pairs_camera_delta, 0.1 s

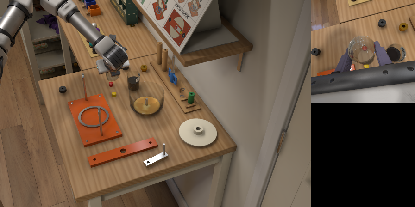R -172 -136 1510, -18 7 98, 94 -27 20, 49. Base. Camera 1028, 2 -74 -67

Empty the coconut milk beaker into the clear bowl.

position x=-41 y=-8 z=+39 rotation rx=+1.4 ry=-6.6 rz=-2.3 grip=-9 | base forward=+0 left=+0 turn_left=+0.0
